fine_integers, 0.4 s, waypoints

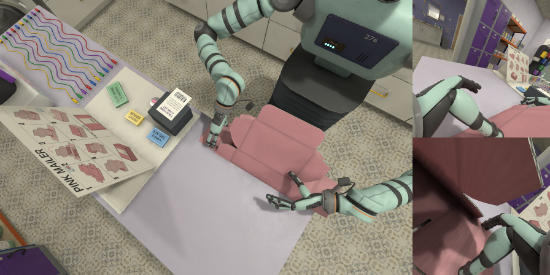R 500 -193 863, 3 6 -100, 100 4 3, 81, tips 13 -10 103, 18 89 104, 4 91 105. L 543 71 933, -16 -91 -38, -99 16 4, 81, tips 12 10 103, 18 -89 104, 3 -90 105. Base. Camera 698 -23 1591, -21 -26 -94, -61 79 -9
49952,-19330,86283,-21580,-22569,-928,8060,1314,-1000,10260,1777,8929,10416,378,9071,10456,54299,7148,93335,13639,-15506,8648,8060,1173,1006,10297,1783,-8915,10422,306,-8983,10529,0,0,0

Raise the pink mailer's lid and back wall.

49960,-19191,85406,-21518,-22464,-892,7248,1614,-600,10360,1784,8896,10429,341,8598,10602,61036,7866,96110,13347,-13476,10225,8060,1273,1006,10297,1783,-8905,10426,257,-9033,10529,10,7,0
